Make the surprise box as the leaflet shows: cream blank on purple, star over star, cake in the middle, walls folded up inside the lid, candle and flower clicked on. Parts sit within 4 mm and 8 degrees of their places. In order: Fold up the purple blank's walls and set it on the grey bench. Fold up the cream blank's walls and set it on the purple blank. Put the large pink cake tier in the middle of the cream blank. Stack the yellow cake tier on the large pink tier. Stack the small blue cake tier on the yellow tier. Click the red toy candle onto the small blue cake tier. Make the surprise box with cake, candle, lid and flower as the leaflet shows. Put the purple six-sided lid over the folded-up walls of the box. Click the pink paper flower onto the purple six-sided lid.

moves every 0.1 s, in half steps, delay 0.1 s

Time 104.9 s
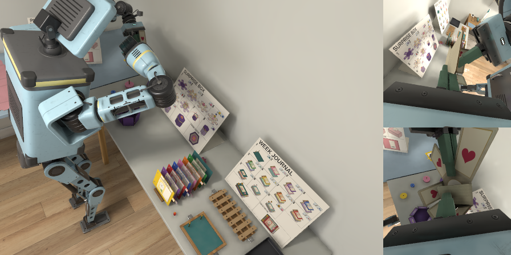C548 R460719553511571569586458530000e495682450 L462715566549557434427486433001e362705616

R459488459
R471492470
R484496484
hold
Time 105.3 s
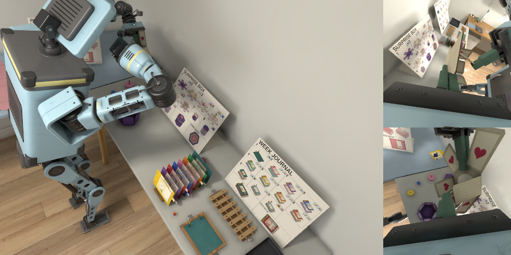C548 R452717545512571569586457529000e495679447 L462715566549557434427486433001e362705616

hold
hold
hold
hold
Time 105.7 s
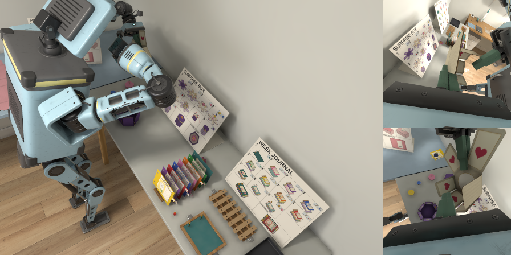C548 R452717545511571569586458530000e495679447 L462715566549557434427486433001e362705616

hold
R510486499
R520474497
R523468494e499486477
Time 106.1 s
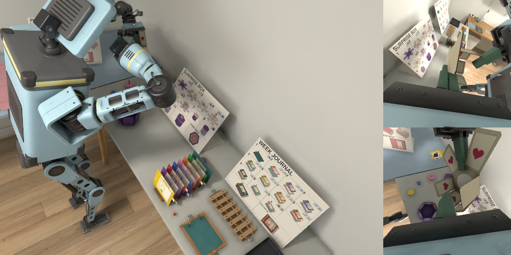C548 R454715545512571569585457530000e495679447 L462715566549557434427486433001e362705616

R517470488e498484475 L502500499
R503476476503502503500 L502500499497498503500
R495478466507506508510 L503504501492494507500
R521464461515514520509 L507504502480486517500
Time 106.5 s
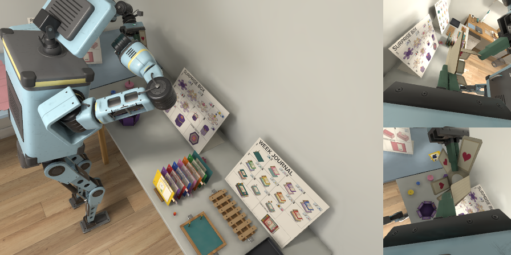C548 R456709541511570570587459528000e495676441 L463715566549557434428483433001e363705616

R555452463520526534515 L513504502467476528500
R570460475515538552500 L517506501460470532500
R565474493507548565510e503516465 L518506503459470535500
R553488508497554568500 L514506504461472534500
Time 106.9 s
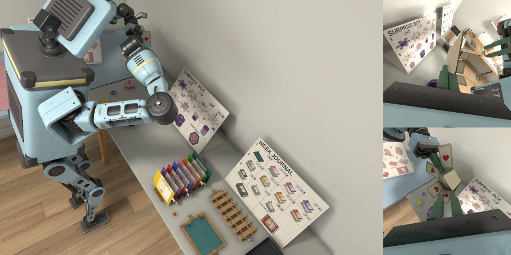C548 R467700534507565576599486502023e497681427 L466716566551550430448453429001e363707616

R544496513488556565507 L511504503462474532500
R539502508480560561500 L511506503463474529500
R537502503475562557506 L511506501463474529500
R534500499471558546500 L510504499467476528500
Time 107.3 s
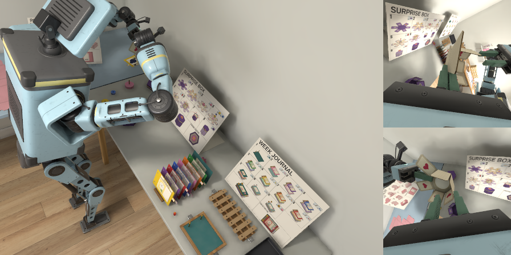C548 R477700536505576565585531458037e497680429 L468717567555542427477424439001e363708616

R529498499472550535500 L508502499473480522500
R516498499483530518500 L504500501483488512500
hold
R499500498500500500500
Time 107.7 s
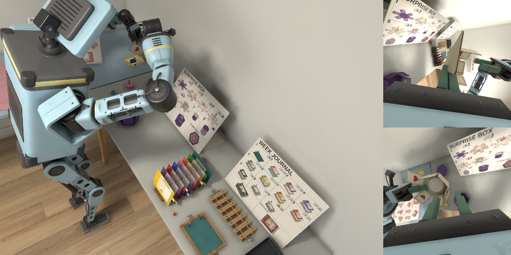C548 R482699536504587550560538430038e495676437 L470718567558537428495413452001e362709616

hold
R501502502
R501516510498500501500e498496507
R499530517494500502500e499502517
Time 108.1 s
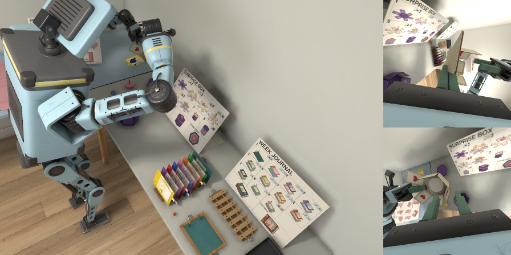C548 R482700536504586550561538430038e495676437 L470718567558537428495413451001e362709616

R499540523
R501548527496502501500
R502544525 L500502500501500502500
R502532518 L500500500
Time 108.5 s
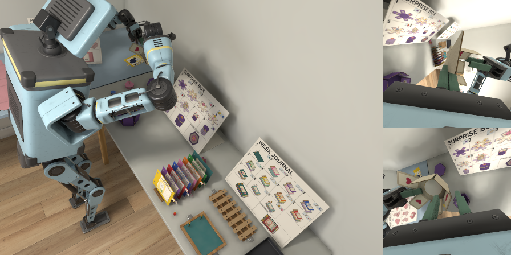C548 R482709542503588547559536428038e495678442 L470718567558537428495413451001e362709616

R501518508
hold
hold
R500500500500500500462
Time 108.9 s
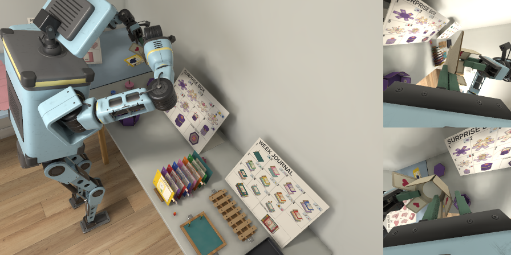C548 R482712543503588547559536428038e496680444 L470718567558538428496413451001e362709616

hold
hold
hold
hold
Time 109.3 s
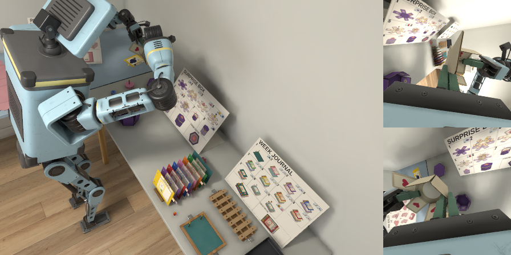C548 R482712543503588547559536428006e496680444 L470718567558538428496413451001e362709616

hold
hold
R500500500500500500500
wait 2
L500500500500500500521
hold
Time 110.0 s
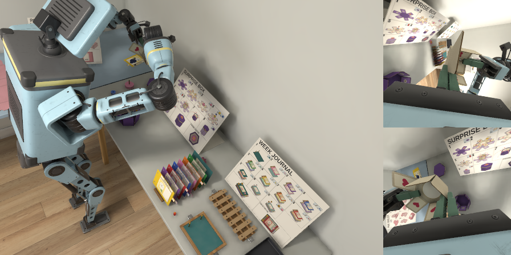C548 R482712543503588547560536428005e496680444 L470718567558538428496413451002e362709616

hold
hold
L494496506
L484490520
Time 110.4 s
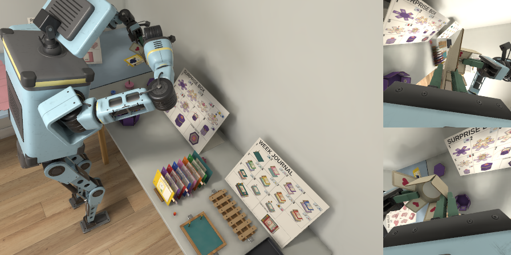C548 R482712543503588547560536428005e496680444 L470718567558538428496413451022e362709616

L468480538499498498500e464488506
R498500501499498498500 L451470554
R493504498494494496500 L436468553500496500490
R486510496486486490500 L430478538503494501500
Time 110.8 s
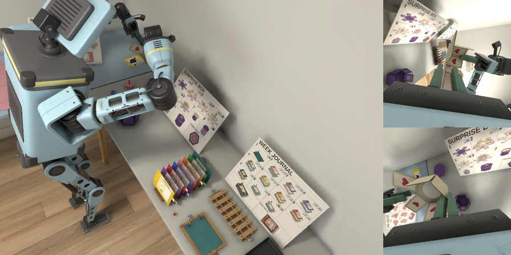C548 R482712543504589546561535429005e495679444 L461712576559537428496413451022e354707618

R482512496480478484500 L446500528516498511485
R477514495475476481500 L475532534542506532500
R478514497475478483500 L497550541554512543495
R484512497481482487500 L505546540547512541500
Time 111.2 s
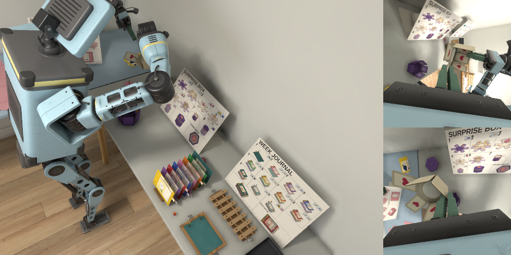C548 R477715542509594533575516436005e493677450 L452715584551559438507425434000e347702618

R489508497489488491500 L503530528533508529500
R494502500 L500512513
L499502503505500503500
L500502500
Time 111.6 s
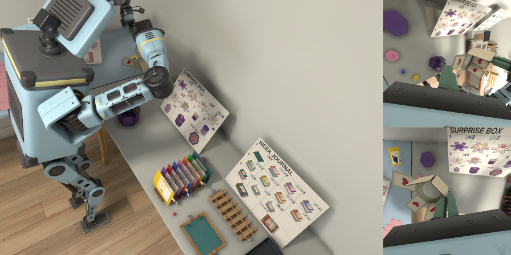C548 R475717542512596527580507440005e491675454 L452720589537578449515441421000e356696617

hold
hold
hold
L501502497
hold
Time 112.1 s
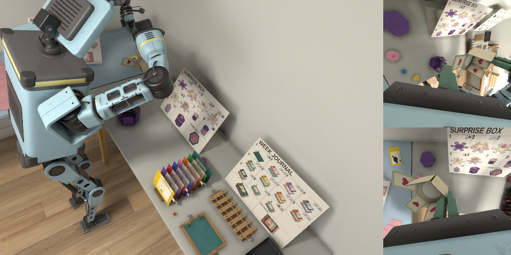C548 R475717542511596527580507440005e491675454 L452720589537578450516441420000e356696617

hold
hold
L509516491500502500500
L518530479
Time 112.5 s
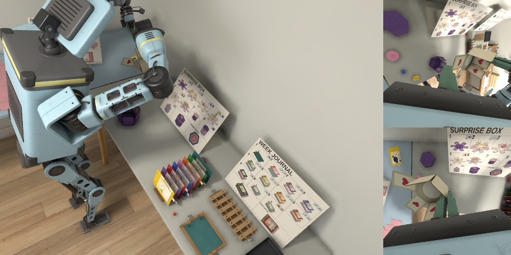C548 R475717542511596527580507440005e491675454 L452721589537578450516441420000e357696617

L525534466503502501500
L523522456503502501500e526496496
L515486451e522484495
L505450452e513470494
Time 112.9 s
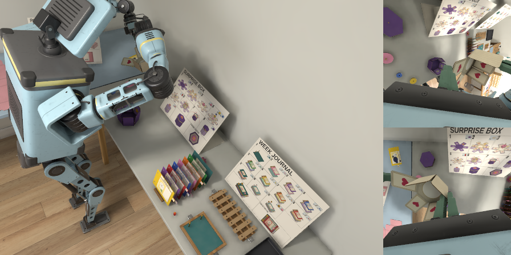C548 R475717542511596527580507440005e491675454 L457727581535579450515442420000e361697616

L504442444e518468492
L511458433e528474489
L521484425
L528504425
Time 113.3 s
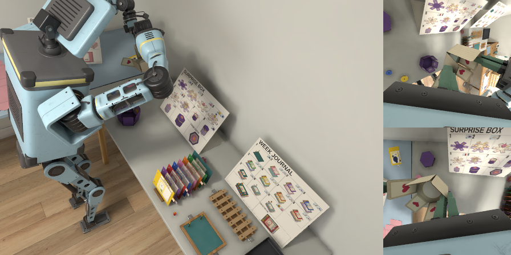C548 R475717542512596527580507440005e491675454 L459716567536579450515443419000e366691614

L529532435
R500500500 L529546448
L522546465
L515538482
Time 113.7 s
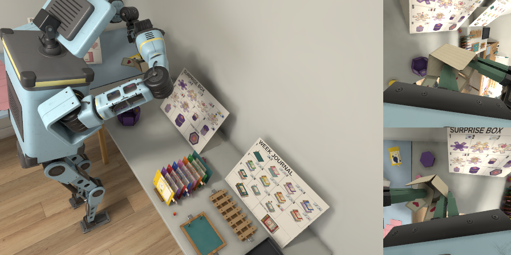C548 R475717542511596527580507440005e491675454 L466724554535579450515443419000e375691611

L506522494
hold
L500500500
hold
hold
